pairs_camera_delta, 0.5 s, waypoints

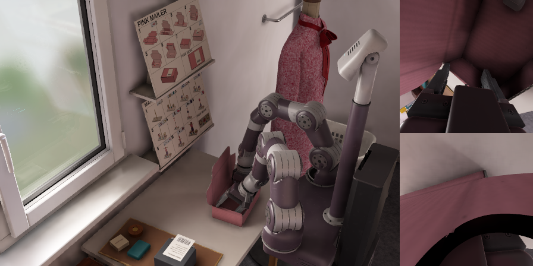R 179 276 2081, -10 91 41, 55 -29 79, 29. L 112 317 1947, -55 65 52, 81 57 13, 72. Base. Camera 2151, 0 -83 -55

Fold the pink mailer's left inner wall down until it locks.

R: position x=+0 y=+7 z=+4 rotation rx=-0.6 ry=-0.1 rz=-0.1 grip=+1 | L: position x=-1 y=+11 z=+2 rotation rx=-0.9 ry=+0.2 rz=+0.6 grip=+1 | base forward=+0 left=+0 turn_left=+0.0
